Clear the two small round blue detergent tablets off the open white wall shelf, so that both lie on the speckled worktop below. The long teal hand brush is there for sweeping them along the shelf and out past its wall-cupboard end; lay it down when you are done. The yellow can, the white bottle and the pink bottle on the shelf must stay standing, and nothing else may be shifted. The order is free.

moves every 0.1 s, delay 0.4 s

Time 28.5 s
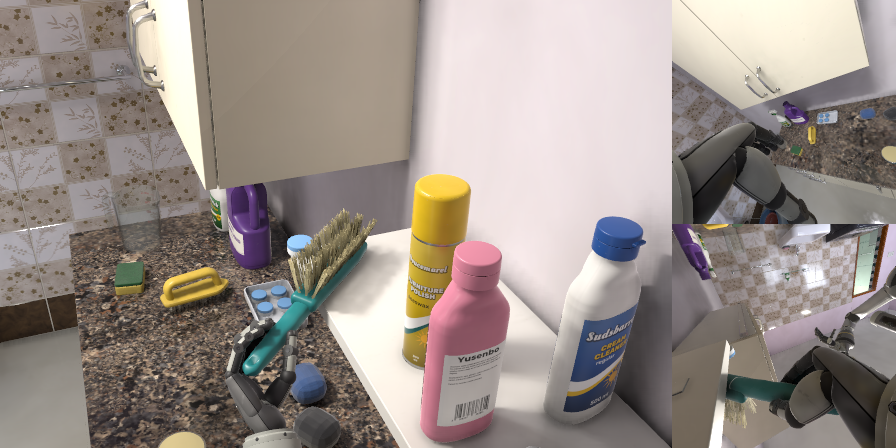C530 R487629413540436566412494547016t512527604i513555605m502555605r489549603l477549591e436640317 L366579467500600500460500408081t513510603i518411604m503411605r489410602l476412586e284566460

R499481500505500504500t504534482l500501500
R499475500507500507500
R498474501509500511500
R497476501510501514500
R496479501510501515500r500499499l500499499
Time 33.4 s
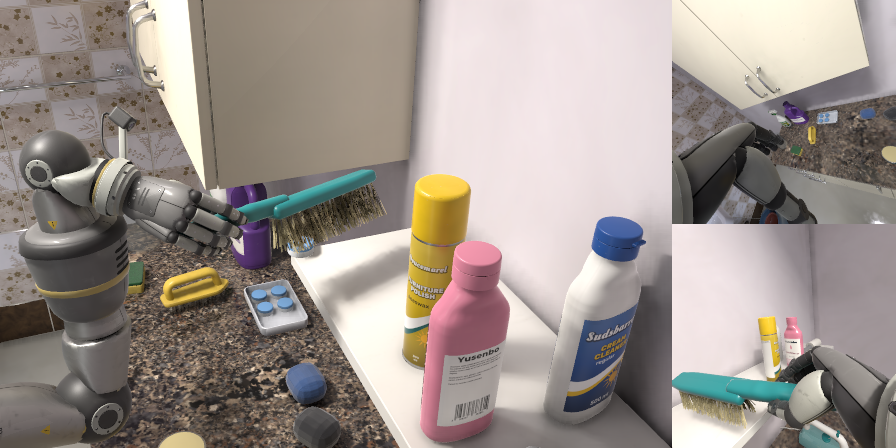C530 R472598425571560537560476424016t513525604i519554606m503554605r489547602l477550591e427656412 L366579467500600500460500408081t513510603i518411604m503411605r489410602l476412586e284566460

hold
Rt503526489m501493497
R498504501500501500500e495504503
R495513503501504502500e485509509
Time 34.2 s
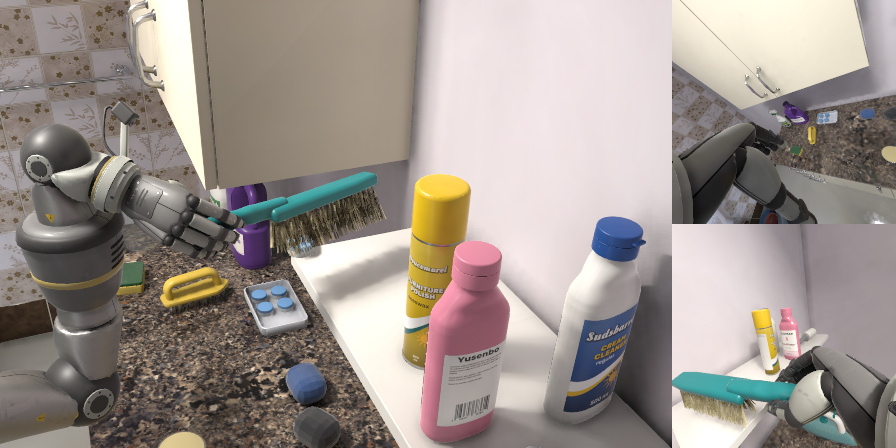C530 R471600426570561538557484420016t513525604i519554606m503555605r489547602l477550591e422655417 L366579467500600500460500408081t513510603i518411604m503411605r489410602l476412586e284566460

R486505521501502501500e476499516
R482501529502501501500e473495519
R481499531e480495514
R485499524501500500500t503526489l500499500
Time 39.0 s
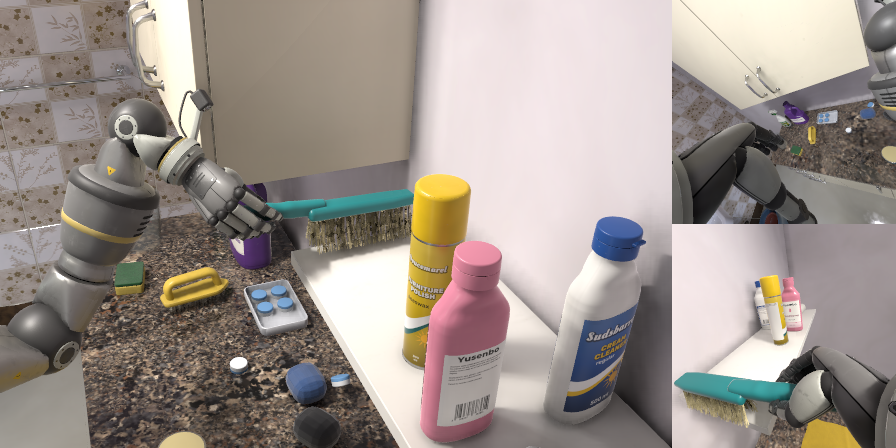C530 R481610452571565529538499408016t512526604i518554605m502555605r489547602l477549591e406648432 L366579467500600500460500408081t513510603i518411604m503411605r489410602l476412586e284566460

hold
hold
Rt504528488
Rt504529487i499481493m501491497
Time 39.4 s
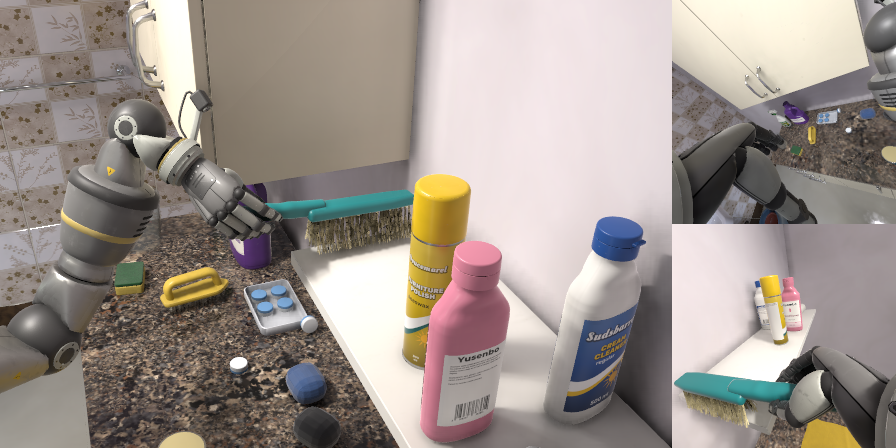C530 R481610452571565529538499408016t512526604i518554605m502555605r489547602l477549591e406648432 L366579467500600500460500408081t513510603i518411604m503411605r489410602l476412586e284566460

hold
hold
R491498495502499499500
R481497491503497499500t504527488i498482493l501500500
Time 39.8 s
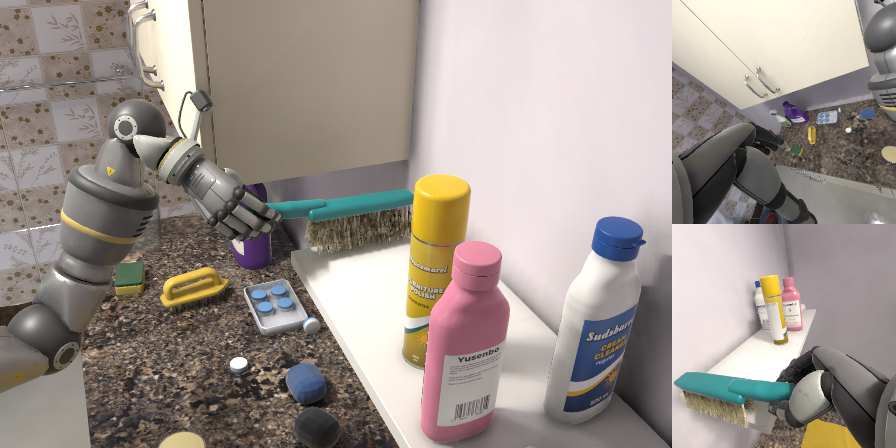C530 R481610452571565529538499408016t513526604i518554605m503555605r489547602l476549591e406648432 L366579467500600500460500408081t513510603i518411604m503411605r489410602l476412586e284566460

R470498492503495499500
R463500496503493499500t504526489i498483493m501492497
R463507505502492499500e484518501
R468515513501492499500e491522495
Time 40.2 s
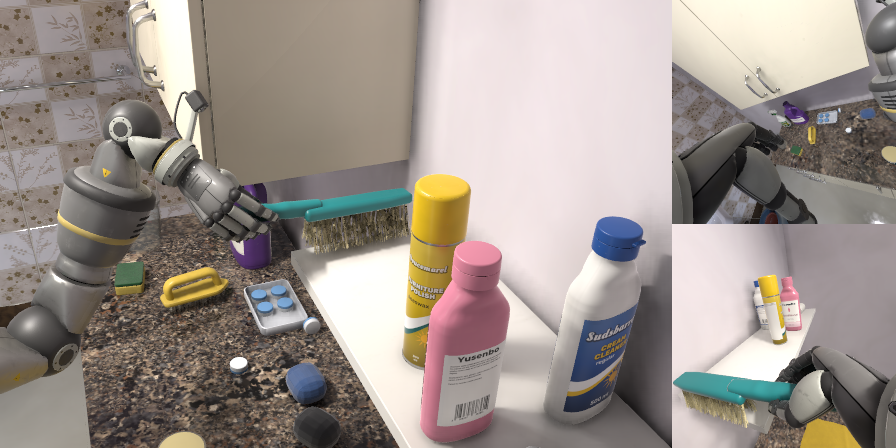C530 R478610451570564530539501408016t513526604i519554606m503555605r489547602l476549591e405649432 L366579467500600500460500408081t513510603i518411604m503411605r489410602l476412586e284566460

R476528518500492499500t503527489i501481493m500492497e492528490
R483539521500492499500t503528487i501480492e490533486
R488545523499492499500e491535482
R491546524498492499500e490532482
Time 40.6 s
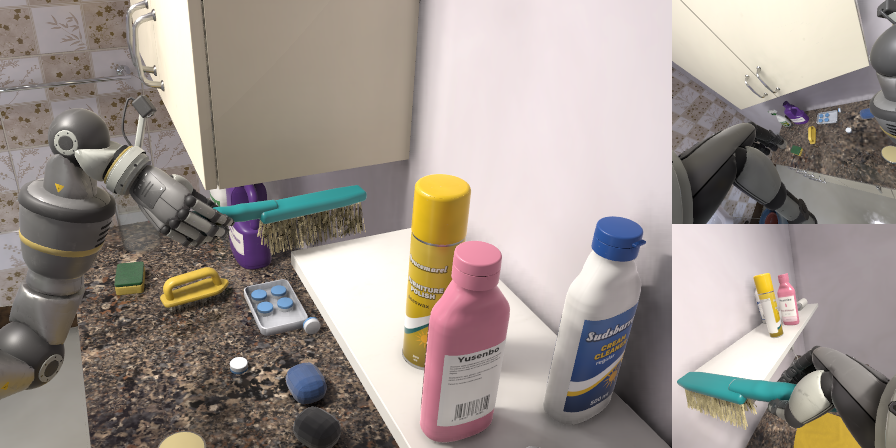C530 R463612451567563540549503413016t513526604i516555605m504555605r489547602l477549591e399655433 L366579467500600500460500408081t513510603i518411604m503411605r489410602l476412586e284566460

R494546526498492498500e492529481
R495546528498492498500e494526482
R496545529498493498500e497521483
R496543531498492498500e495517487
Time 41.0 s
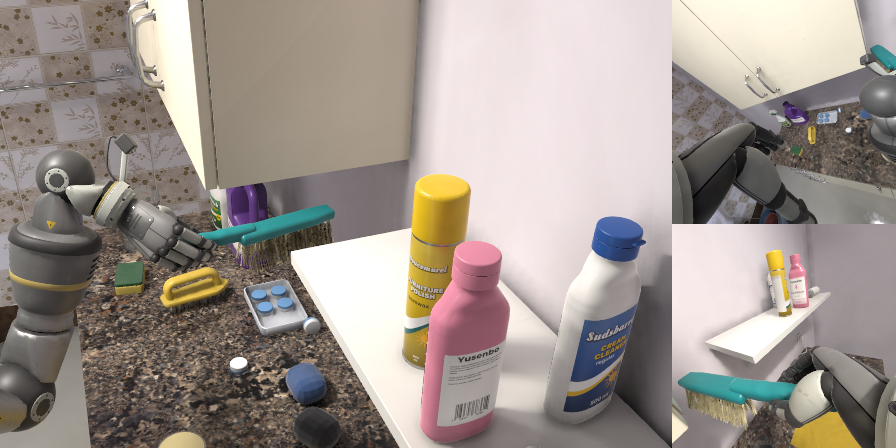C530 R456629461562563547559501419016t513526604i516555606m503555605r489547602l477549591e395669427 L366579467500600500460500408081t513510603i518411604m503411605r489410602l476412586e284566460

R496541533498492498500e492512491
R496540536498492498500e492508495
R496537538498491497500e501503496
R497535539498491497500e515498496
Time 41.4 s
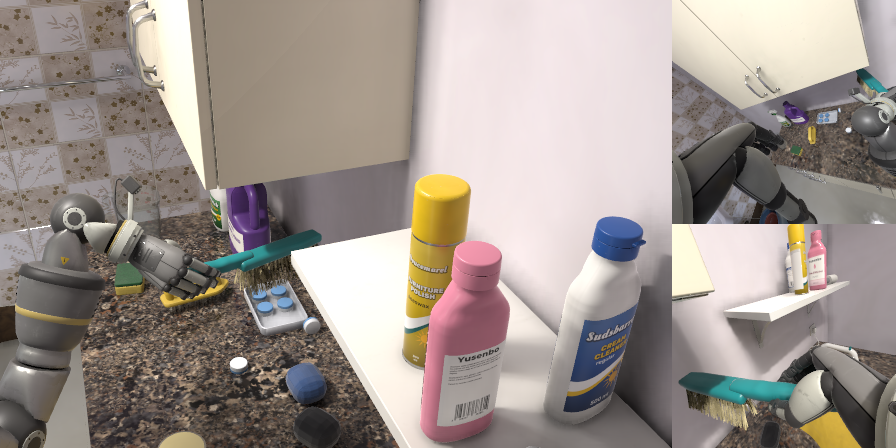C530 R454649474558564551568497426016t513526604i516555606m503555605r489547602l477549591e392680420 L366579467500600500460500408081t513510603i518411604m503411605r489410602l476412586e284566460

R498534540498491497500t502527488m501491497e524492498
R499533541498491498500e524486503
R500530542498492498500e516481510
R500526540498493497500e504480516
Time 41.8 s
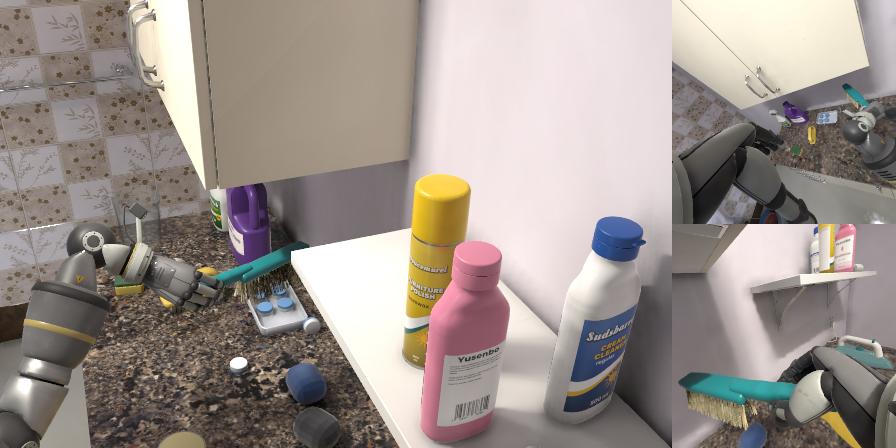C530 R452666490553565555576492436016t513526604i516555606m503555605r489547602l477549591e390683417 L366579467500600500460500408081t513510603i518411604m503411605r489410602l476412586e284566460

R499519531498494498500
R499512521499495499500
R500504511
R500500503501499499500
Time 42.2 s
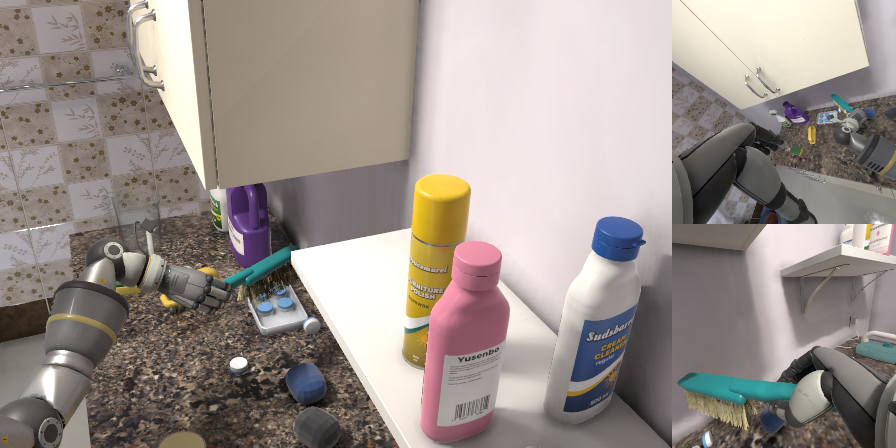C530 R452681508548566558583487446016t512526604i516554605m504555605r489547602l477549591e399678419 L366579467500600500460500408081t513510603i518411604m503411605r489410602l476412586e284566460

hold
hold
hold
hold
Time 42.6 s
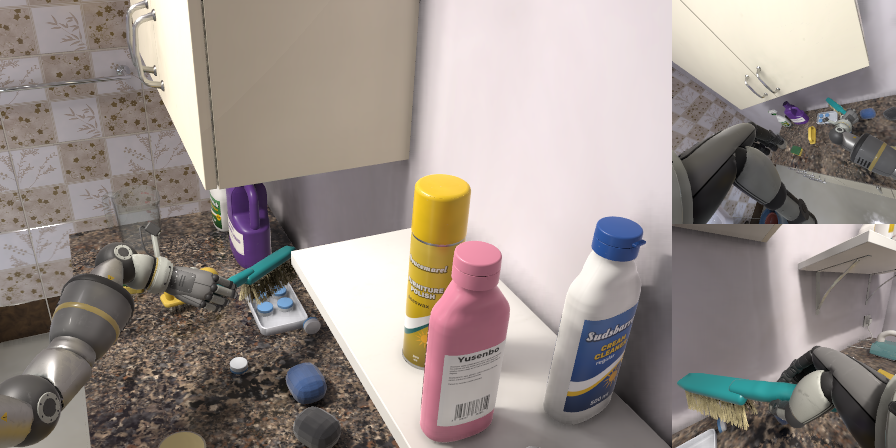C530 R452686515546567559586485450016t512526604i516554605m504555605r489547602l477549591e397672424 L366579467500600500460500408081t513510603i518411604m503411605r489410602l476412586e284566460

R500498500501500500500
hold
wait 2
R500500500
R500504500e497506500 L500504500e505511506
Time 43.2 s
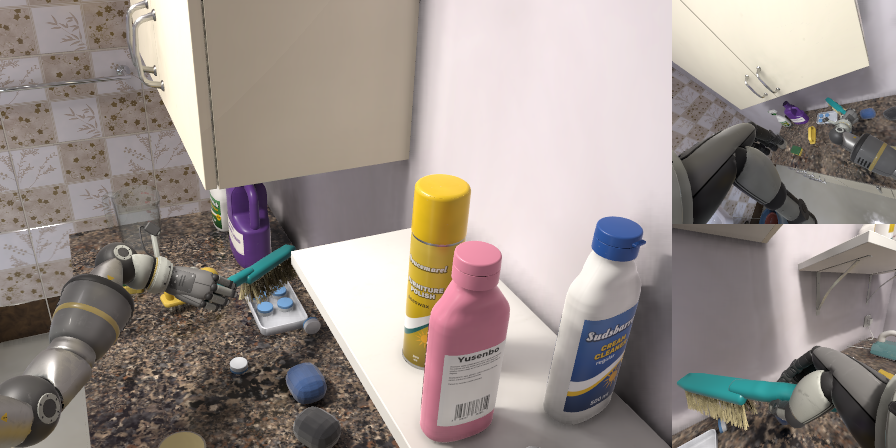C530 R452686515546566559586485451016t512526604i516554605m504555605r489547602l477549591e397672424 L366579467500600500460500408081t513510603i518411604m503411605r489410602l476412586e284566460

R500510499e493515501 L500511500e510525512
R500520500e491523502 L501520501e512534514
R501526501e491527502 L501526502e511537515
R500528500e492528502 L501527502e510537514
R500524499e494528502 L500523501499500500500e509532512
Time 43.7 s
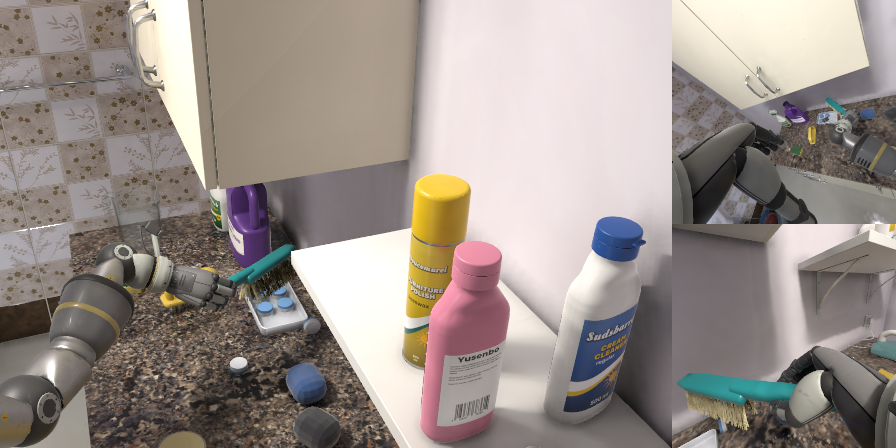C530 R452686515546566560586485451016t512526604i516554605m504555605r489547602l477549591e397673424 L366579467500600500460500408081t513510603i518411604m503411605r489410602l476412586e284568461

R499521500e496527502 L500521501e509528510
R499520500500500500500e496527503 L500520501e509527510
R500520500e496528503 L501520501e508525509
R501519500e496529503 L500520501e505521508
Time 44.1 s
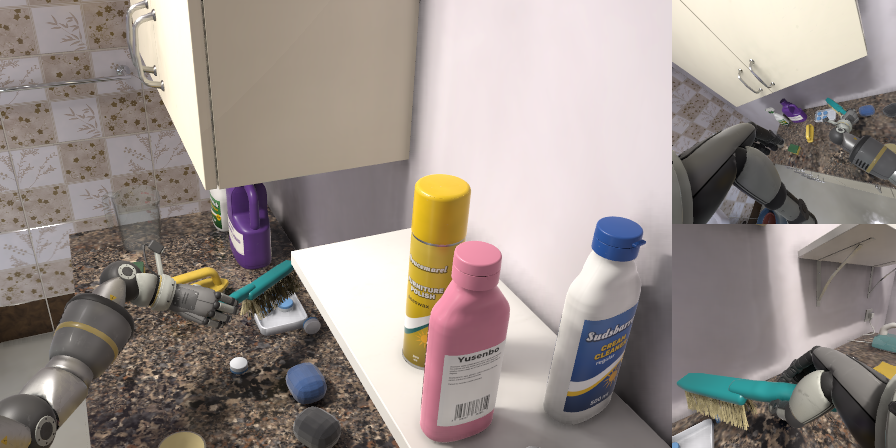C530 R452697515545567559586485451016t512526604i516554605m504555605r489547602l477549591e393684425 L366590468500600500460500408081t513510603i518411604m503411605r489410602l476412586e289583467

R500518500501500499500e495530503 L500518500e502517506
R499516499e494531504 L499517499e501514505
R500512499e493531505 L498515498e501512505
R500506499502500499500e492527507 L498509496501500500500e502509503
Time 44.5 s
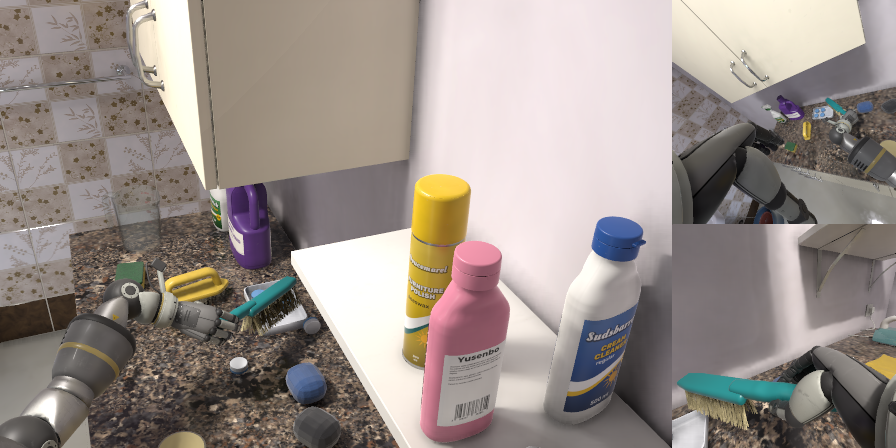C530 R452706515545567559586485451016t512526604i516554605m504555605r489547602l477549591e391695426 L367599468500600499460499408081t513510603i518411604m503411605r489410602l476412586e293595472

R500498500e492513505 L498501496
hold
hold
hold
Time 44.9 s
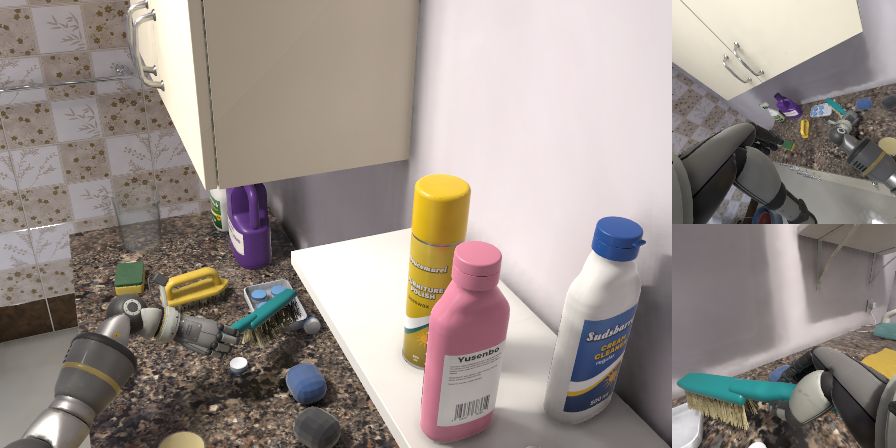C530 R452714515545567559586485451016t512526604i516554605m504555605r489547602l477549591e389708428 L366606468500600499460499408081t513510603i518411604m503411605r489410602l476412586e293602475

hold
R507502503501500501500e509498501
R514502505503500502500e519493502
R522503507504500503500e524489503
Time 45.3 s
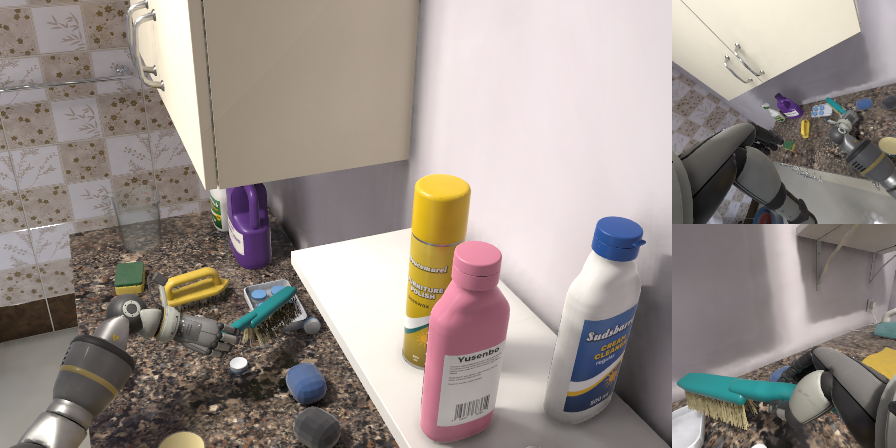C530 R452713515545566560586486451016t512526604i516554605m504555605r489547602l477549591e387711429 L366606466501600500460500408081t513510603i518411604m503411605r489410602l476412586e293602474

R524506509504500504500e524487503
R522507507503500503500e519488504
R517508504502500502500e511492502
R510510498
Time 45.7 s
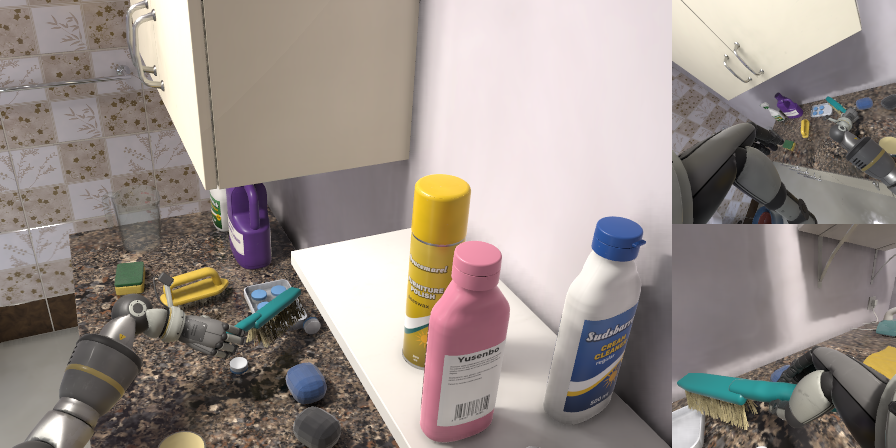C530 R455714517544566560586488450016t512526604i516554605m504555605r489547602l477549591e391710429 L366606467501600500460500408081t513510603i518411604m503411605r489410602l476412586e293602475

R506510494
R504509492
R504505492e507507491
R505503490e512507488
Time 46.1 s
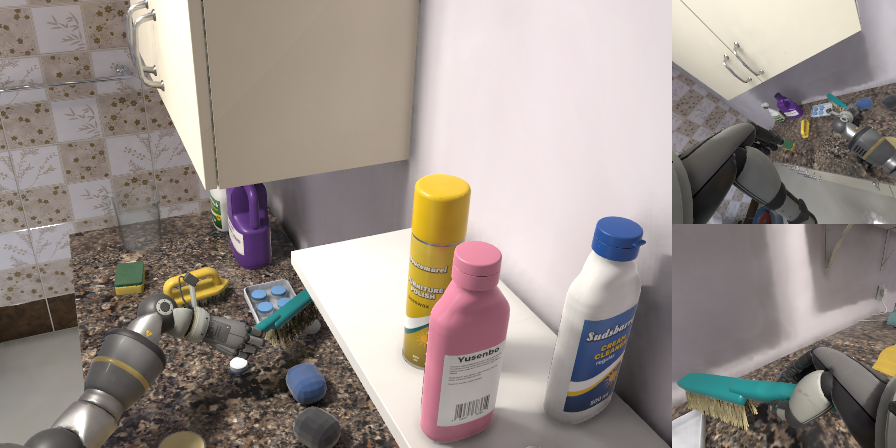C530 R464717520541566562586494450016t512526604i516554605m504555605r489547602l477549591e398705431 L366606467500600500460500408081t513510603i518411604m503411605r489410602l476412586e293602475

R506500487t503526489m499491496e514507486
R507497485e515506485
R507494485e516504484
R504491485500498500500e516505483
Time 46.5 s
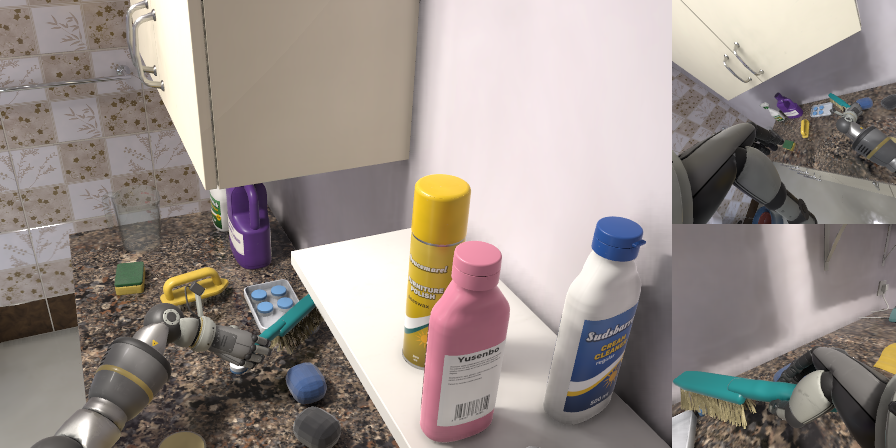C530 R466720517541566563586494450016t512526604i517554605m504555605r489547602l477549591e400707428 L366607467500600500460500408081t513510603i518411604m503411605r489410602l476412586e293602475

R499487485501496500500e512508482
R492487482500492500500e505515478
R487486479500489500500e501519474
R483489479501486500500
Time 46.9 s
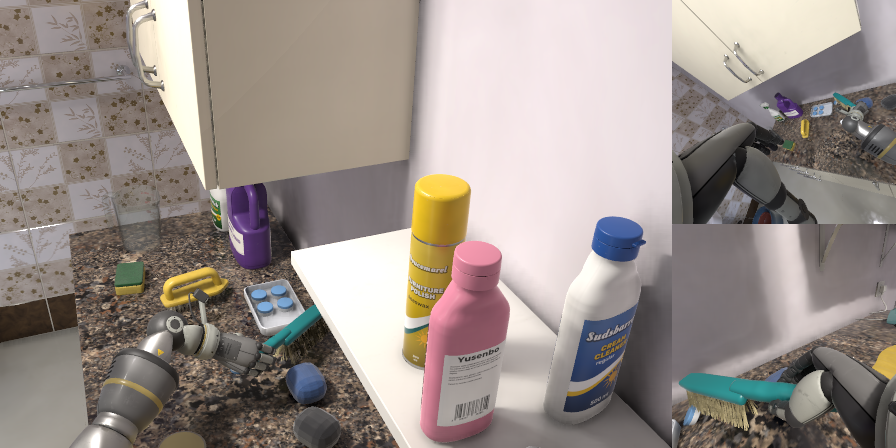C530 R469720511541566563586494450016t512526604i516554605m502555605r489547602l477549591e407710422 L366606467500600500460500408081t513510603i518411604m503411605r489410602l476412586e293602475

R482491481501484500500
R481495485501482500500
R481496488501482499500
R480499490500483499500
